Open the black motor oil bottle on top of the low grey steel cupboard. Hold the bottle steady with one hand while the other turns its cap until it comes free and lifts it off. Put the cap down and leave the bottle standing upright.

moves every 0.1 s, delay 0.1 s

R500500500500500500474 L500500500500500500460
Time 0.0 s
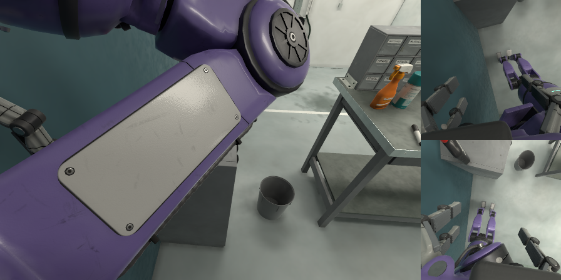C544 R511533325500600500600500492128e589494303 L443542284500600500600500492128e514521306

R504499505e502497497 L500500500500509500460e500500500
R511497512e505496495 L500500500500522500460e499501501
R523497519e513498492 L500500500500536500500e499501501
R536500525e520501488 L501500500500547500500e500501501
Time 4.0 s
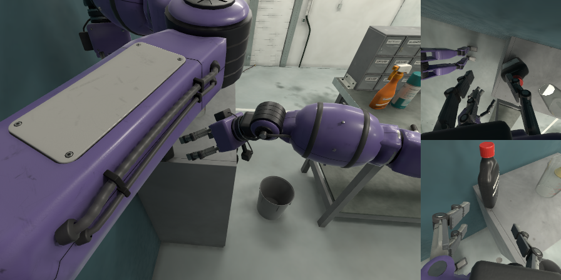C544 R493607361434564540565521573102e608561296 L447566365504598482462518591071e501519316

R498504501502499502500 L501503504500504499500e497496501
R493509501506498505500 L503505508500511497500e494495503
R485516505509498507500 L506511516501519496500e493497504
R477522510511498507500 L509518524503526496500e494499503
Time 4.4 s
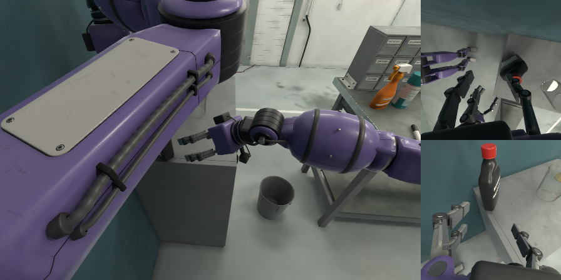C544 R491610362430558542562520576102e607564295 L447568368505598481473519594071e499517316

R471522510511500505500 L512518526504530496500
R468522507508504501500 L513519523504531497500
R466520505506508495500 L513519519505529498500
R467516505505512490500 L512515516505526498500
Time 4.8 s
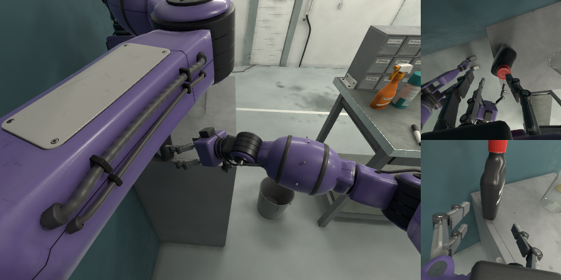C544 R478620366429550550563512577102e597581293 L453577378502599484519515597071e497519317

R475510504503513491500 L509511512504519499500
R486505502502510494500e470523496 L505508507502510500500
R494502501501506496500 L503503503501504500500
hold
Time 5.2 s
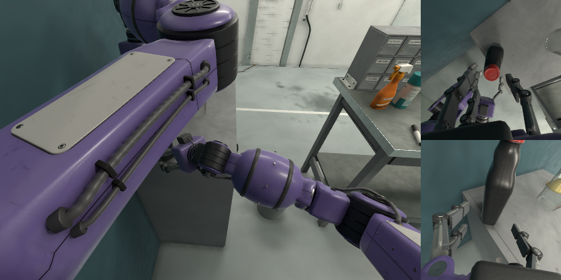C544 R469624367444555562575501567102e580595292 L456581383500599488542511590071e499522317

hold
L500500500500500500500
hold
Le500505500
L499500500e501515501
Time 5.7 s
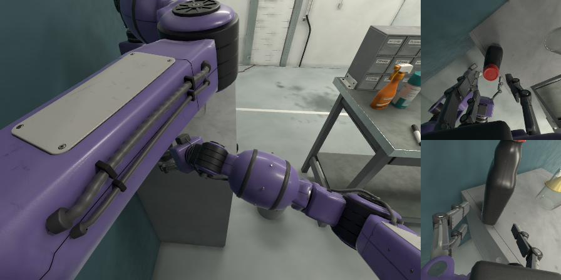C544 R469624367445555563575500566102e578596292 L456581383500599489543510590071e499522317

Le500522502
Le499525502
Le497523501
Le496524502
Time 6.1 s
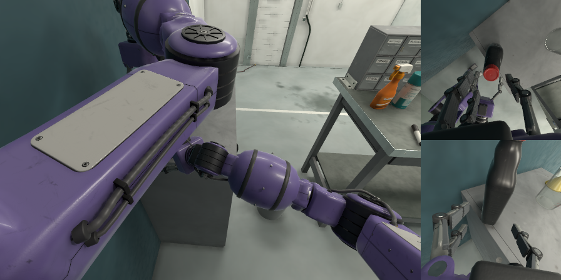C544 R469624367445555563575500566102e578596291 L456581383500599489543510590071e499530317

Le495523502
Le494522502
hold
L500501500
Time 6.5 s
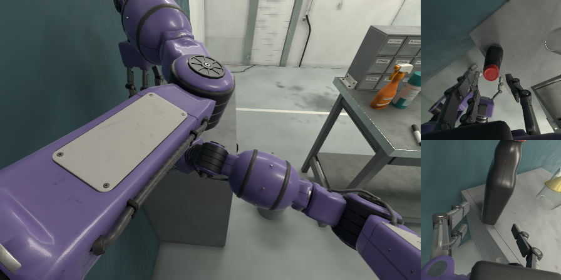C544 R469624367445555563575500566102e578596291 L456581383500599489543510590071e497540318

hold
hold
L500500500
R498500502
R490499512
